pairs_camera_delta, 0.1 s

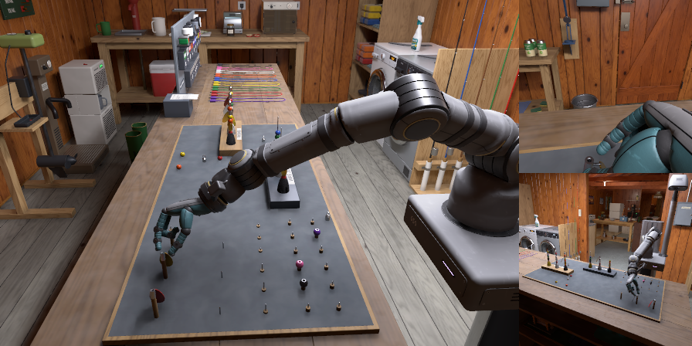R -179 142 712, -30 93 -22, -90 -20 38, 9, tips 13 24 105, 13 55 105, 6 37 63. Base. Camera 535, 0 -89 -46

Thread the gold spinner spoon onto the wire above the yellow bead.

position x=-2 y=+8 z=-2 grip=-1 thumb thumb_x=+0 thumb_y=+2 thumb_z=+0 index index_x=+0 index_y=-1 index_z=+0 middle middle_x=+0 middle_y=+0 middle_z=-1 | base forward=+0 left=+0 turn_left=+0.0
